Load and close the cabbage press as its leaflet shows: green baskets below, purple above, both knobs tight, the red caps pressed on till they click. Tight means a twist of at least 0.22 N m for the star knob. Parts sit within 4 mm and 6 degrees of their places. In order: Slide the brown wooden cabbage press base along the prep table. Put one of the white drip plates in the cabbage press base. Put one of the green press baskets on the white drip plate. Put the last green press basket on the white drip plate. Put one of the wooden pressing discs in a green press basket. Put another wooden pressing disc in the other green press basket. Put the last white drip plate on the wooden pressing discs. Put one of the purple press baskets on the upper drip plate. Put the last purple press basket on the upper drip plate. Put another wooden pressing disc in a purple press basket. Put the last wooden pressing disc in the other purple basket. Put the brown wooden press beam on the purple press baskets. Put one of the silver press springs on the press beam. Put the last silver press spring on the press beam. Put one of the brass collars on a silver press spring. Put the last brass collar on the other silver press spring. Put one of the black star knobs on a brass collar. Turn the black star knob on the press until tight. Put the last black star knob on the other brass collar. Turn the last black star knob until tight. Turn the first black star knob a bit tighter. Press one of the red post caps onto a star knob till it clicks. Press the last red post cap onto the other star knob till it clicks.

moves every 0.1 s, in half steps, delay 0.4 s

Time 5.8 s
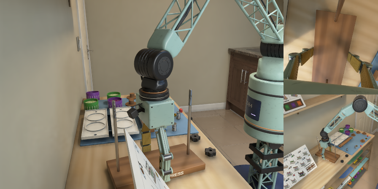C519 R504618415500600500465500594139e571455474

R502488500500482500500
R502488500500482500500
R502490500500480502500
R504488500500480500500
R504488500500480500500
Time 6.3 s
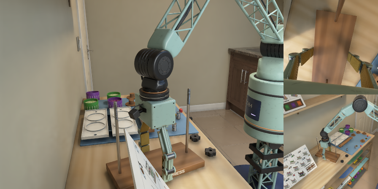C519 R504618415500600500454500589139e571455474

R502490502500480500500
R504490502500480500500
R504490500500480500500
R504490500500480500500
R502490500500480500500
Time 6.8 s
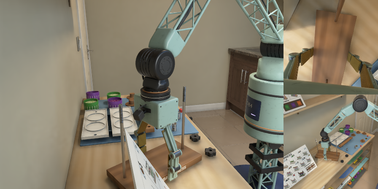C519 R505618415500600500436500577139e571454474

R502490502500478500500
R504490502500478500500
R504490500500480500500
R504490500500480500500
R504490500500480500500
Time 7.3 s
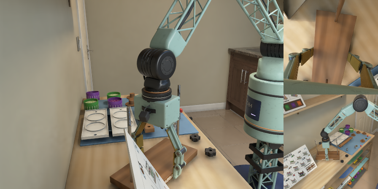C519 R506618416500600500421500561139e572454474

R504490502500480500500
R504490502500480500500
R504490500500480500500
R504490500500480500500
R504490502500480500500
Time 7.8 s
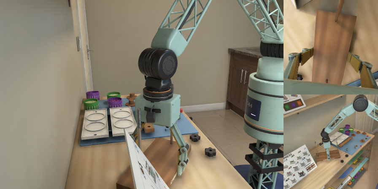C519 R507618416500600500410500543139e572453474

R502490502500480500500
R502490502500480500500
R504490500500480500500
R504490500500480500500
R504490500502480500500
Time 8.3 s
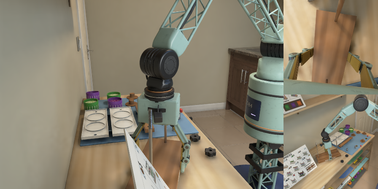C519 R508618416500600500402500522139e573453474

R504492502500482500500
R502492500500484500500
R502492502500488500500
R502492500500490500500
R502496502500494500500
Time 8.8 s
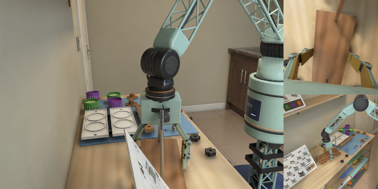C519 R509618416500600501400500501139e573452474

R502500500500496500520
hold
hold
hold
hold
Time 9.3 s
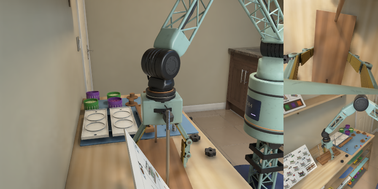C519 R509618416500600500400500491139e573452474

hold
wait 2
R500482500
R498462502500500500460
R488446503500500500460
R471446508500500500460
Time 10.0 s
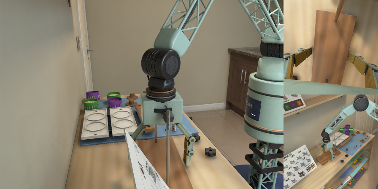C519 R509618416500600500400500491160e573452474

R443462518502498498462
R418478528
R407490540500498500500
R408490550500496500500
R414488560
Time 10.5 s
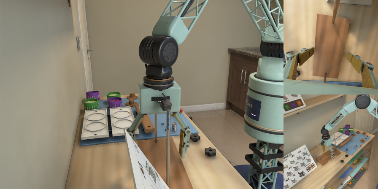C519 R506608417500600500400500491138e575447477

R423492571500498502500
R438490584
R450490591500496504500
R463492598
R477492601500498502500
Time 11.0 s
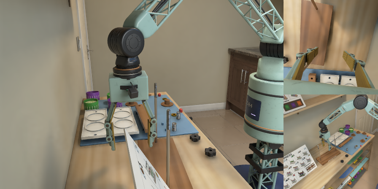C519 R483603429501600501401502488114e562454485

R489494603
R495492606502498500500
R499494606
R499494604502498500500
R501494604
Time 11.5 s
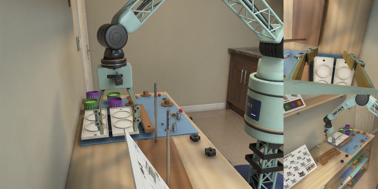C519 R470601454500600499401500485114e556450501

R501494602504498498500
R500498590504498498500
R499502570
R501512542
R499520518
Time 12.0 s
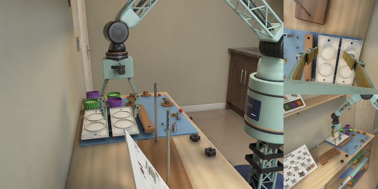C519 R469599483499600498401499483114e556440518

R500518504504498498500
hold
hold
hold
hold
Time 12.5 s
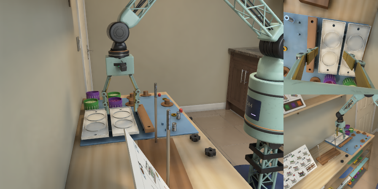C519 R469601500500600499402500482114e554438527

R502514498
R502526498500500502500
R502530500
R502524500
R500520500
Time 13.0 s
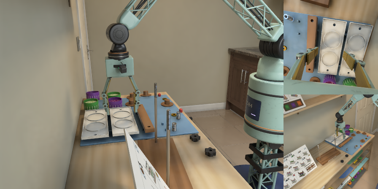C519 R469602500500600500402500481114e554439526

R500518500
R500516500
R500514500
R500508500
hold
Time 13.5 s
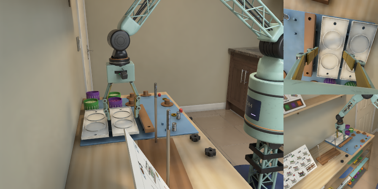C519 R470609500500600500402500481114e551442525

hold
R500500500500502500486
hold
hold
hold
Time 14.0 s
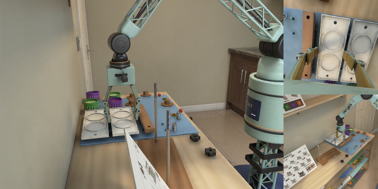C519 R470611500499600500402500481114e550444525

hold
hold
hold
hold
R500480500
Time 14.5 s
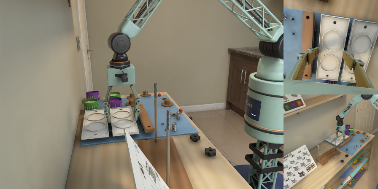C519 R470611500499600500402499482109e550444525

R502458500
R504426498
R508404495
R517392491
R523396490500502500500
R529400486
R535400484
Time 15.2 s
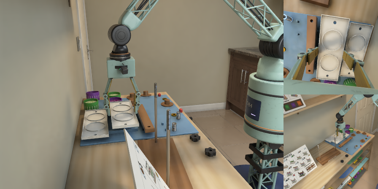C519 R471600499499600500402499482109e554438526

R541402481
R546404475500502496500
R548408467
R549414461500502496500
R550422449500502496500
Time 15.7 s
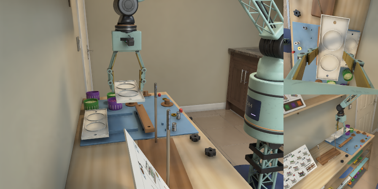C519 R478572496497600500401497483109e570421528

R548430437500502496500
R545444423500502496500
R542458411500502498500
R535474402500502498500
R529486398498502498500
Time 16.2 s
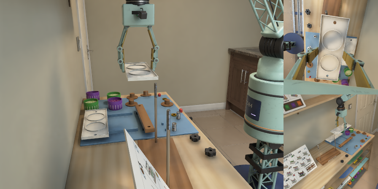C519 R492548485498600500401498485109e588409527

R523502395496504498500
R521510395
R519516395498502500500
R517516395498502500500
R519516395496502500500
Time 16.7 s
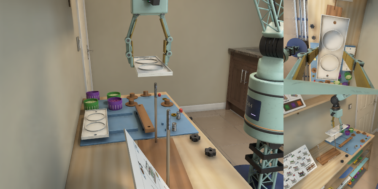C519 R502540459499600501401499488109e595408517

R517516397496502502500
R514516409496502502500
R513516425
R507520454
R503522482
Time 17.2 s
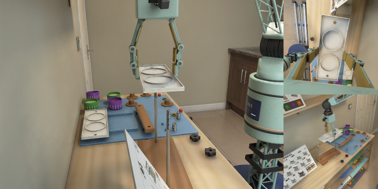C519 R507544430500600502400500491109e593416500

R500516498496502500500
hold
hold
hold
hold
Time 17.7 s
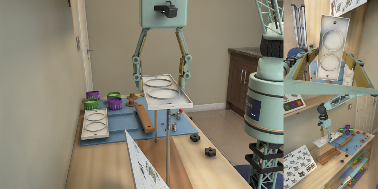C519 R509549416499600501400499492109e592423490

R500504502502498500500
R500508504
R498510502
R500508502
R500510500
R500508500
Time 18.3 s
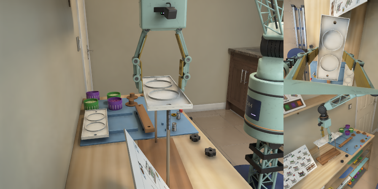C519 R509550416499600501400499491109e592423490

R500506500
hold
hold
hold
R500514502
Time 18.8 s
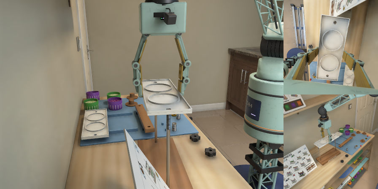C519 R509553417499600501400499491109e591423489

R500534502
R498552500
R500562500502500498500
R500570500
R500570502
R500566502
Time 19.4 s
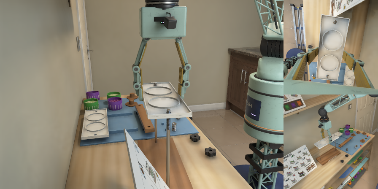C519 R509557417499600500400499491109e590424489

R500568500
R502568500
R500566500
R500566502
R500568502
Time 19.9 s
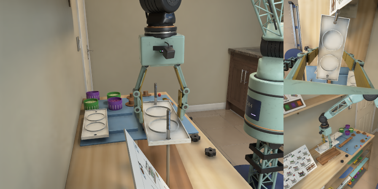C519 R509575417500600501400500491109e585432484

R500568502
R500564500
R500558500500500502500
R502548500
R502534502
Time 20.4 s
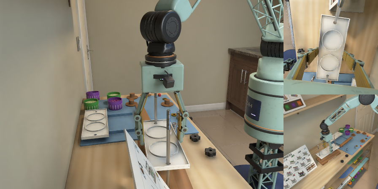C519 R509595417500600501400500491109e580440479

R500522502500500500514
R498510500500500500512
hold
hold
hold
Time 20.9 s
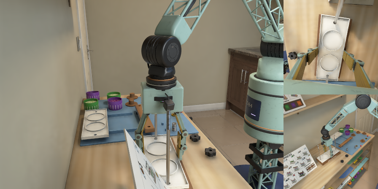C519 R509610417500600501400500491109e576447476

hold
R500480502
R500458506500500500474
R498432522
R493424542
R491438574
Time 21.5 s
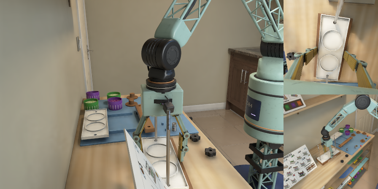C519 R509611417500600501400500491122e575448475

R489462595
R487480605
R487484607
R487486607
R487488607
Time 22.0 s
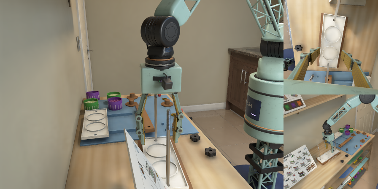C519 R508595426499600500400499491096e579436485

R483488607
R479490607
R475492604502500498500
R473492604
R467494604
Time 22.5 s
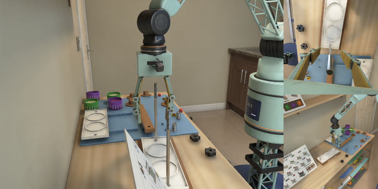C519 R504590456499600499400499491096e578425503

R463496602502500500500
R457498599500500500500
R455498599500500500500
R449500597500500500500
R445502592500500500500
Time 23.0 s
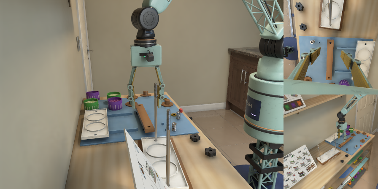C519 R497588485500600499400500491096e574421520

R441504592500500500500
R442506590498500500500
R441504592
R443506592500502502500
R444506590498502502500
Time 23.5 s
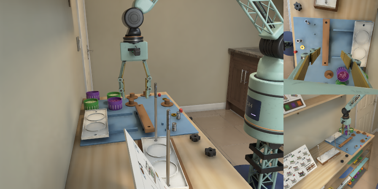C519 R484587512501600496400500491096e567422537

R443506592
R445506596500500504500
R447508595500500504500
R451508597500500502500
R455510595
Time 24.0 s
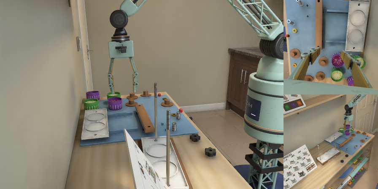C519 R468588537502600493400501491096e557429553

R464508586
R471510570
R483518543
R493524518
R498516502
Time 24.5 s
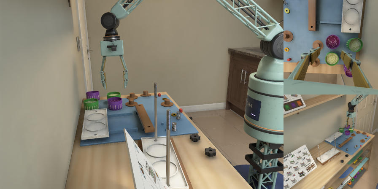C519 R454590564502600491400501491096e549438569

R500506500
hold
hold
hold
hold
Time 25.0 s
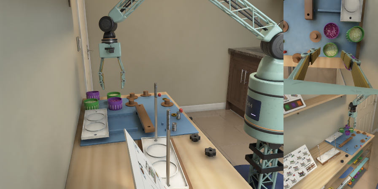C519 R450595574502600491400501491096e545443575

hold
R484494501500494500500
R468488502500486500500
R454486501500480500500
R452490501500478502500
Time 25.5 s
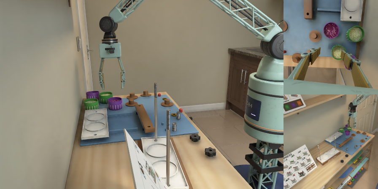C519 R450595575501600492400500491096e545443574

R464504501500484502500
R482518501498492502500
R492516499
R498504500500500502500
hold
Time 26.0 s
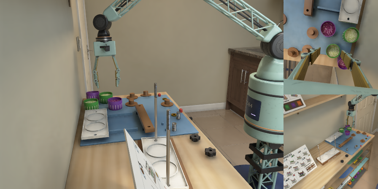C519 R441592575502600492403500477096e541448574

hold
hold
R500500500
R500502500
R500514500
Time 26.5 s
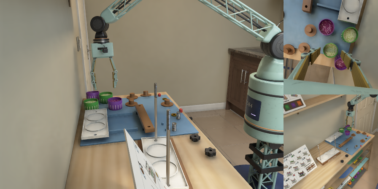C519 R438594575502600491404500474096e539451575

R500526500
R500536500
R500536500500500498500
R500534500
R500528500
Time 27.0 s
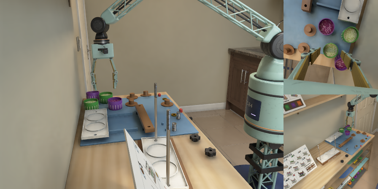C519 R438596575502600491403499474096e539452575

R502522500
R500520500
R500512500
R500504500
hold
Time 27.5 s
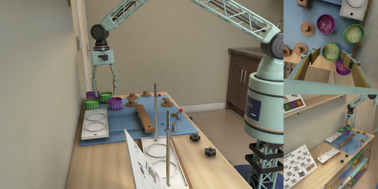C519 R438605575503600491403501474096e535457575

hold
R500498500500500502474
hold
R500500500
hold
hold
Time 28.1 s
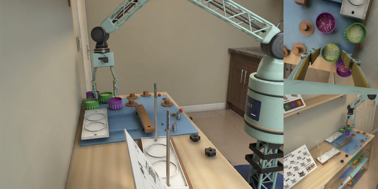C519 R438608575503600491403500474096e535458575

hold
hold
hold
R500482500
R502462496
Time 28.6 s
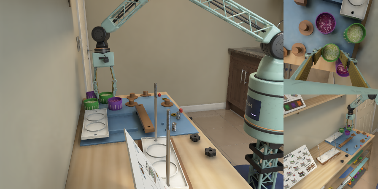C519 R438607575502600491403499474078e535458575

R507434482
R510422465
R522434437
R528464414
R531488402
R533494400
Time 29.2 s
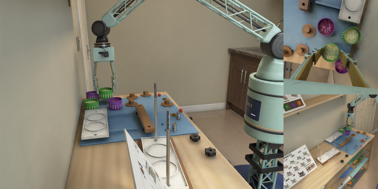C519 R439597572501600491403499474078e538453574

R535500400
R533500400
R533498400
R535498402
R535498402
